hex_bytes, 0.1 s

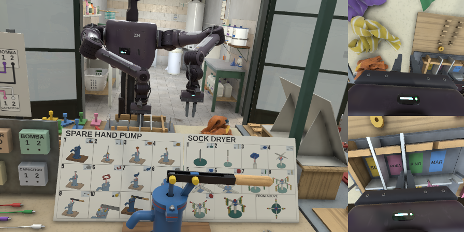R -140 594 1468, 0 100 0, -100 0 -9, 5. L 120 470 1350, 0 100 0, -100 0 -10, 21. Base. Camera 664, 3 34 94, 100 -8 0

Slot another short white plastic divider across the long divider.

800800800800800800CE9800800800800800800CE9800800800
